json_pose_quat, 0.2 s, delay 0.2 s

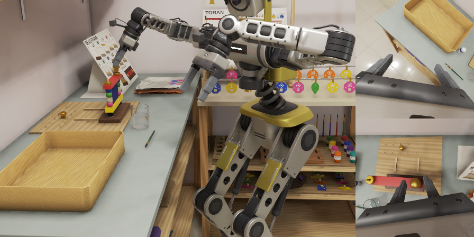R 358 -451 206, 49 -22 -85, -41 -91 0, 44. L 463 227 237, 58 -11 -81, -18 -98 0, 110. Base. Camera 1240 1313 591, -53 -79 -31, -83 56 -4
{"right": {"position": [0.358, -0.451, 0.206], "rotation": [0.059, 0.940, -0.199, 0.271], "gripper": 0.044}, "left": {"position": [0.463, 0.227, 0.237], "rotation": [0.029, 0.947, -0.087, 0.308], "gripper": 0.110}, "base": [0.000, 0.000, 0.000]}

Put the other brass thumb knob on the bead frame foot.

{"right": {"position": [0.408, -0.460, 0.228], "rotation": [0.026, 0.955, -0.114, 0.274]}, "left": {"position": [0.463, 0.227, 0.236]}}
